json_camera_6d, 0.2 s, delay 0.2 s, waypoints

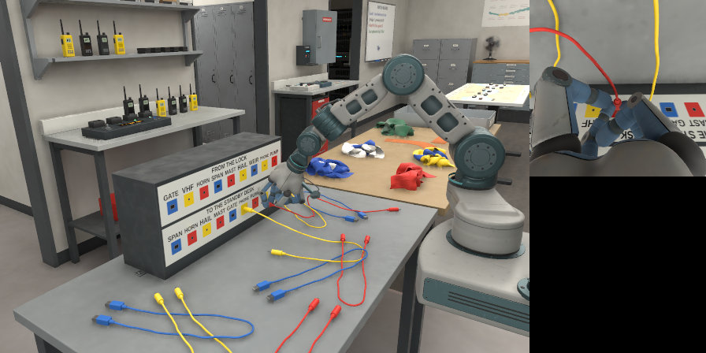R 23 88 1292, -41 72 56, -91 -26 -33, 23, tips 0 -25 127, -23 0 99, 0 17 156, -18 0 156. Base. Camera 571, -2 -95 -31
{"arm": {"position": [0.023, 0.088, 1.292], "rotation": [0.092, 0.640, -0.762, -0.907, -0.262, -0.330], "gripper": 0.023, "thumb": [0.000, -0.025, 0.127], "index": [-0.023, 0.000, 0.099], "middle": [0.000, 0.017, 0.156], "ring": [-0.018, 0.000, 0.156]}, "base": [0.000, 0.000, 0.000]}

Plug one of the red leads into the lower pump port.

{"arm": {"position": [0.012, 0.090, 1.300], "rotation": [0.115, 0.636, -0.763, -0.905, -0.251, -0.345], "gripper": 0.009, "thumb": [0.000, -0.025, 0.127], "index": [-0.023, 0.000, 0.098], "middle": [0.000, -0.002, 0.144], "ring": [0.002, 0.000, 0.144]}, "base": [0.000, 0.000, -0.001]}
